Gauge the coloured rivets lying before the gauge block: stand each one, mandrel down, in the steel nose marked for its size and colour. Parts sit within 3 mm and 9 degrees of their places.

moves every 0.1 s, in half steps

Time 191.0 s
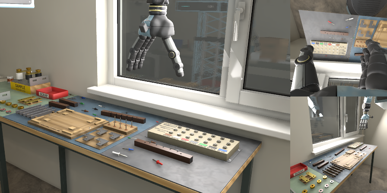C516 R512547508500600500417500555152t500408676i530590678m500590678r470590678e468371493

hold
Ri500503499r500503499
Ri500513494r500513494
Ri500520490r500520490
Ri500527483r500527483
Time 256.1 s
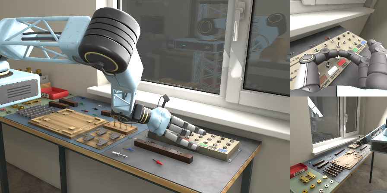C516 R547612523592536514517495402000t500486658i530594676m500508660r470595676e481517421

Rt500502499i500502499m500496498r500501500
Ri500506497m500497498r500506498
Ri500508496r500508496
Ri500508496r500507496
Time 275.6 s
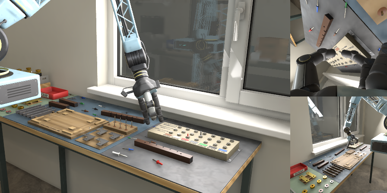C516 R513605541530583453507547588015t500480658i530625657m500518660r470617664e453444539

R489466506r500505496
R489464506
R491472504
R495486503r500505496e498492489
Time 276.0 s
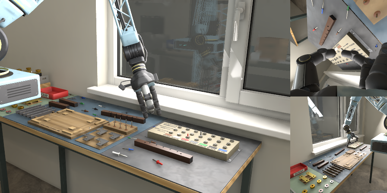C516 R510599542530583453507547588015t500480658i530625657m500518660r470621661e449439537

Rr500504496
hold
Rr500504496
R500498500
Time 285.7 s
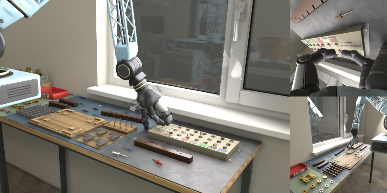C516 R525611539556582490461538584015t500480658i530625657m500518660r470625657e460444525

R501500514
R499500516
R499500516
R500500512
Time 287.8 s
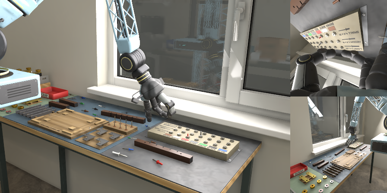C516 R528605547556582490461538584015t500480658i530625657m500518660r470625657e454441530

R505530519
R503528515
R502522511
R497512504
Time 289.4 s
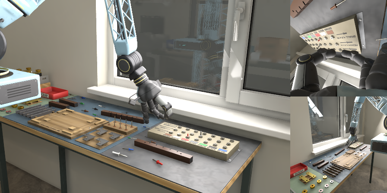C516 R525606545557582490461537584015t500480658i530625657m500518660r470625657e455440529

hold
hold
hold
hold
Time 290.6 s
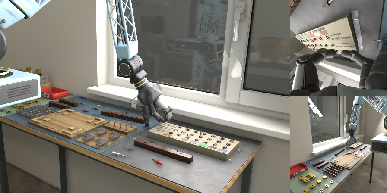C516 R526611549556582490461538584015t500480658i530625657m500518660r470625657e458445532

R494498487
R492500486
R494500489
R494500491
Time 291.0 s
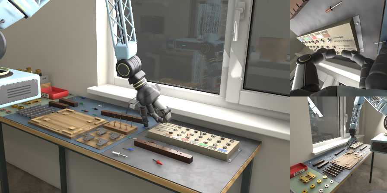C516 R525611546557582490461538584015t500480658i530625657m500518660r470625657e458445530

R497500493
R497498495
R499488496
R497478491
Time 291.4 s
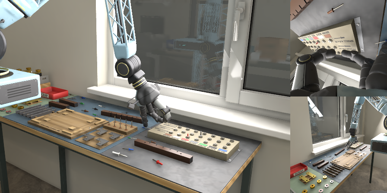C516 R524610545557582490460538584015t500480658i530625657m500518660r470625657e458444529

R495470483
R492470476
R493480482
hold
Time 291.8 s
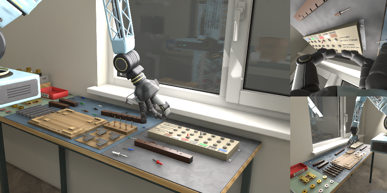C516 R523605541557582490460537584015t500480658i530625657m500518660r470625657e454439526

R500500500
hold
hold
R493494503499508508500
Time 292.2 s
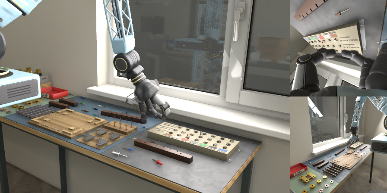C516 R523605541556582490461537584015t500480658i530625657m500518660r470625657e454439526

R486488508500514514500
R481490517503516519500
R480498519505516519500
R482504523507514519500e499496494
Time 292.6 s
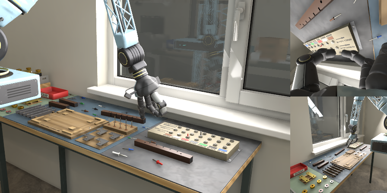C516 R519604544544589486466531589015t500480658i530625657m500518660r470625657e448436532

R479506527509514520500e519498463
R475508526512514523500e535502439
R470514529518516526500e543508430
R469518535521516528500e545512429
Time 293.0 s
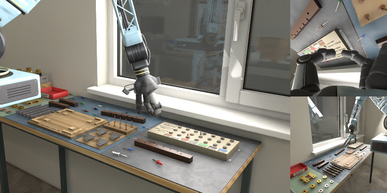C516 R513606550529595491471518594015t500480658i530625657m500518660r470625657e454437523

R467522539527518531500e549520430
R464526544533522532500e555528422
R462532544537524533500e563538412
R465536536536524529500e569550399
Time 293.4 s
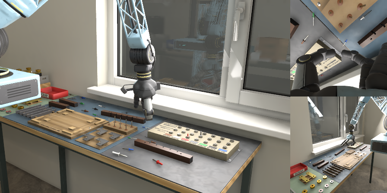C516 R505612560508599509484492598015t500480658i530625657m500518660r470625657e463442510

R474534530532522524500e567554398
R482528519525520519500
R490520508518514511500
R495512503509508506500
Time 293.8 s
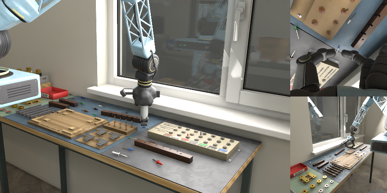C516 R502617563500597524498476597015t500480658i530625657m500518660r470625657e473450495

hold
R500500500
hold
hold
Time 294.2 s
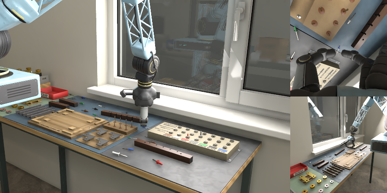C516 R502617563499597524499476597015t500480658i530625657m500518660r470625657e474451494

hold
R501510508500496498500
R501520514500492498500
R502530513
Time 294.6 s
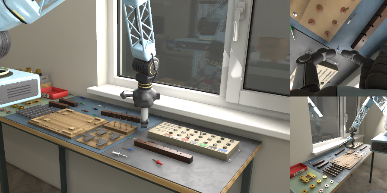C516 R502620565499597524495476597015t500480658i530625657m500518660r470625657e475453495

R501530504
R500526500
R500520502
R500516500
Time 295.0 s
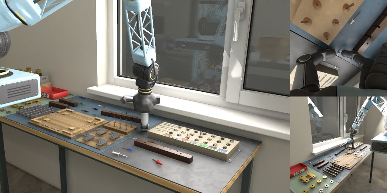C516 R503625565499597524495476597014t500480657i530625657m500518660r470625657e478457497

R500510500
R500510500
hold
Rt500499502
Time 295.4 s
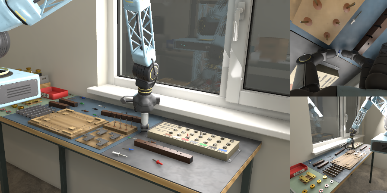C516 R503625565499597523495477597013t500481657i530625657m500518660r470625657e478457499

hold
hold
R500506502t500503501m500497500
R498504502504500499500t500505501m500495500
Rm500495500
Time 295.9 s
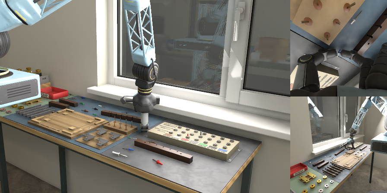C516 R503625565500597523495477597008t500483658i530625657m500514660r470625657e477456500

Rt500504500m500495500
R500506502t500504500m500495500
Rt500504500m500495500
Rt500504500m500496500
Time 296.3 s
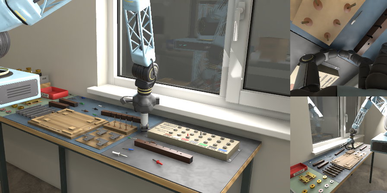C516 R502625565500597524495477597000t500486658i530625657m500510660r470625657e477456499

Rt500499500m500499500
Rt500501499i500498502m500496497r500498502
Rt500503498i500494505m500493495r500493506
Rt500504498i500493506m500492495
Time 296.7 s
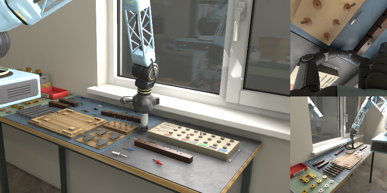C516 R502625565500597524495476597000t500486658i530621660m500510660r470621661e477456499

R500504502i500493506r500492506
R500498502i500492506m500492495r500492506
R500490502i500492506r500492506
R500480502i500492506r500492505
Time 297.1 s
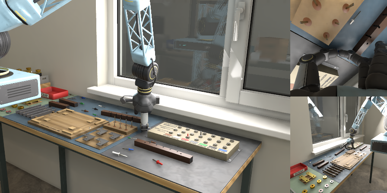C516 R502624565500597524495476597000t500486658i530612667m500509660r470611668e477456499

R500472500t500505497i500492505r500492505
R500480500i500495503r500492505
Rr500492505
Ri500496502r500494503
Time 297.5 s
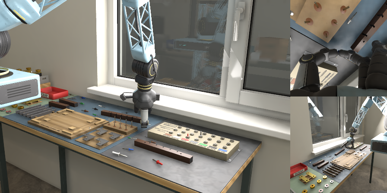C516 R502621565500597525495476597000t500486658i530606671m500509660r470601674e476454497

hold
Ri500495502
R502494498502506500500i500496502r500497501
R505484495502516500500i500495502
R513476486506530501500i500495502r500496501
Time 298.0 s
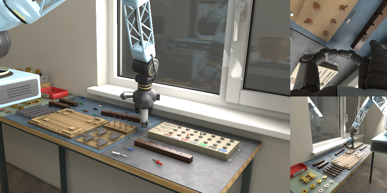C516 R503619565501597525500475597000t500486658i530599674m500509660r470597675e475452496

R524472480508542501500
R538472468510554500500
R549472462512560500500
R555474455514564500500
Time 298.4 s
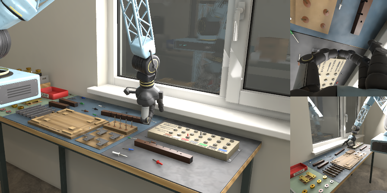C516 R510614560510595530533468589000t500486658i530596676m500509660r470594676e471447493

R560476450516566503500
R564478448518564501500
R566480451518564499500
R568482447520564500500
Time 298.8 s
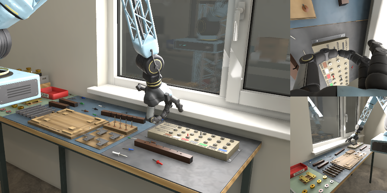C516 R523609549524591534568460561000t500486658i530596676m500509660r470594676e469444486

R568484447520564500500
R569484443522562500500
R571486446523562498500
R573488444525562498500
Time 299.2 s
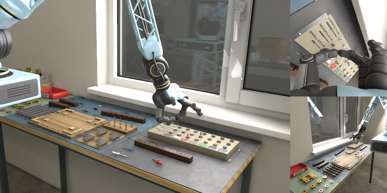C516 R538606538538586533587454519000t500486658i530596676m500509660r470594676e469445478

R573488444527560499500
R573490444527560497500
R573492442527560495500
R575494446530560493500
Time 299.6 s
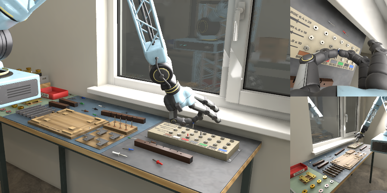C516 R553603527553580530584454472000t500486658i530596676m500509660r470594676e471449468

R575494442532560493500
R573498442534558494500
R573500446534556492500
R573504446534556490500
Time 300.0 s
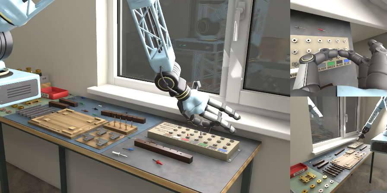C516 R569603515567571522563463432000t500486658i530596676m500509660r470594676e475457457

R570508448537556488500
R561512456537552488500
R551516464532546490500
R535518476528536491500
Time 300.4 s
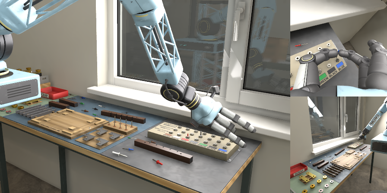C516 R582605505577562512531480407000t500486658i530596676m500509660r470594676e479470446

R521520485521526494500
R507516493513516496500
hold
hold
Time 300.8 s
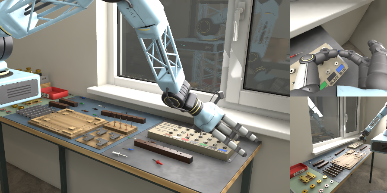C516 R584608503580559508517490402000t500486658i530596676m500509660r470594676e481477442

hold
R500500500
R498500500
R487504496500500498500
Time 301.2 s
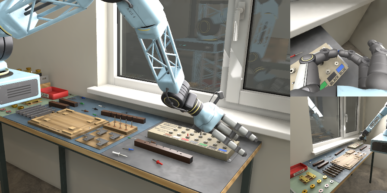C516 R584608503580559508518489402000t500486658i530596676m500509660r470594676e481477442

R475508491
R477512492
R492510497
R500510500
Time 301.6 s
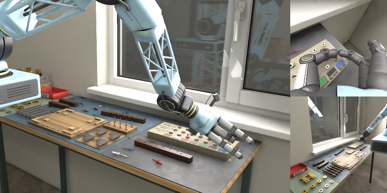C516 R581610502581558508517489402000t500486658i530596676m500509660r470594676e480479439

R502510500
R500508500
R502508498
R498506500
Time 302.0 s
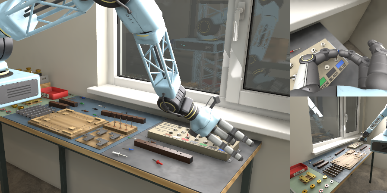C516 R581611501581558508517489402000t500486658i530596676m500509660r470594676e481480439

R494504499
R490502500e497504491
R488498500e496502489
R487500502
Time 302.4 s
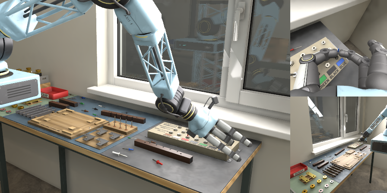C516 R579612501581559508517489402000t500486658i530596676m500509660r470594676e481481438

R487498502
R487500502
R490500500
R494500499
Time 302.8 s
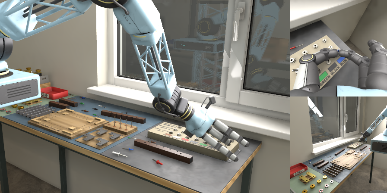C516 R577612502581558508517489402000t500486658i530596676m500509660r470594676e480480437

hold
hold
hold
R500506500
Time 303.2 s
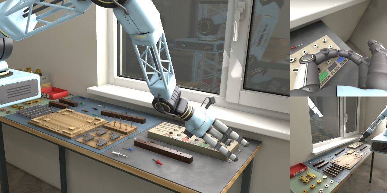C516 R577612502581558508517489402000t500486658i530596676m500509660r470594676e480480437

R500514500
R500518500
R500514500
R500510502
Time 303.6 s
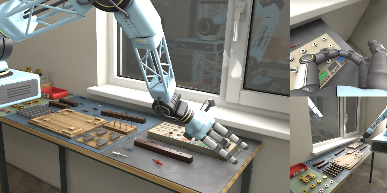C516 R577614501581558508517489402000t500486658i530596676m500509660r470594676e481483437

hold
hold
hold
Rt500504498m500494497
R502502500t500501499m500498499
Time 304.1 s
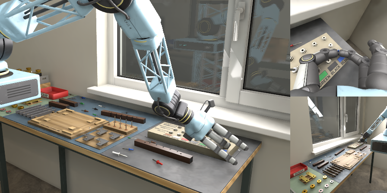C516 R577615501581558508517489402000t500486658i530596676m500510660r470594676e481483437

Rt500499500m500501500
hold
Rt500498500m500501500
Rt500498500m500502500
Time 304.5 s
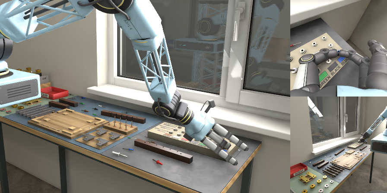C516 R577615502581559508518489402002t500485658i530596676m500511660r470594676e482484437

R498492502t500496500i500502499m500504500r500502499
R496482501t500495500i500511494m500507500r500512495
R491466503i500517491r500520489
R491460503i500516490
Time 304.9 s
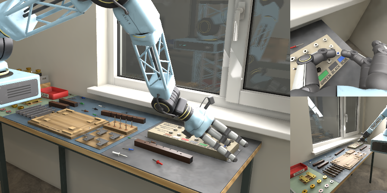C516 R576611502581558508517489402013t500481658i530609669m500517660r470609669e480480438

R495472503i500515490r500516489
R498490502i500512491r500512491
Ri500509493r500509493
Ri500505496
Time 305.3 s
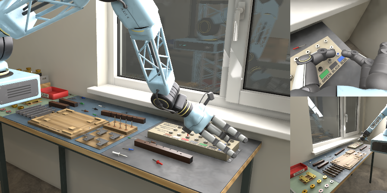C516 R576608502581559508517489402014t500480657i530623659m500518660r470623658e479477438

R500498500
Ri500501499r500501499
R500498500500498500500
R496492501495488503500
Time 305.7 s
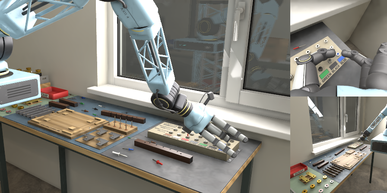C516 R576608502580559509519489402015t500480658i530623659m500518660r470625657e479477438

R491488503491478504500i500502498
R482482507484466507500
R473484513482456511500
R466480520475448516500
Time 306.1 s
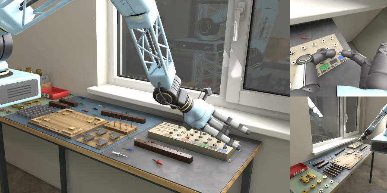C516 R572605504573565521543480412015t500480658i530623659m500518660r470625657e475469438

R459482525472444519500
R454484528468442521500
R452486528466444520500
R454486530464446520500
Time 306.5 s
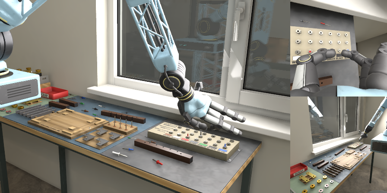C516 R562602510553579530576471442015t500480658i530623659m500518660r470625657e471455449

R456488533464446522500
R458490533462448522500
R460492531462452522500e491460618
R459492533460454519500e492472610
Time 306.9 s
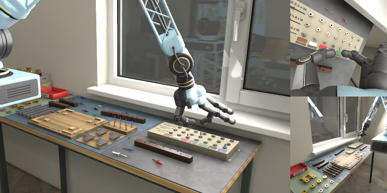C516 R553601517532592523594473480015t500480658i530623659m500518660r470625657e468445471

R460494529456452521500e493482606
R460496531454452520500e497490609
R461498536451454522500
R463500534452456520500
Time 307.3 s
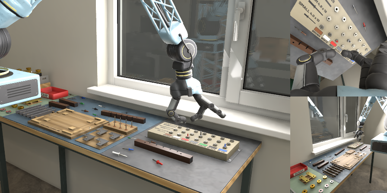C516 R544600522514599501597486518015t500480658i530623659m500518660r470625657e467442491

R466500532452458520500
R468504531450458519500
R472506532446460517500
R477510528449464515500
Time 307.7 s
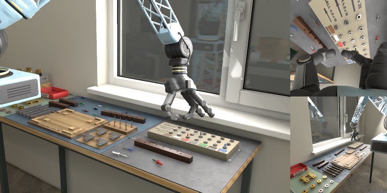C516 R538601527506595470588509546015t500480658i530623659m500518660r470625657e467446513

R481510525451468514500
R491510515460476509500
R496512511470482507500
R499508506483490503500
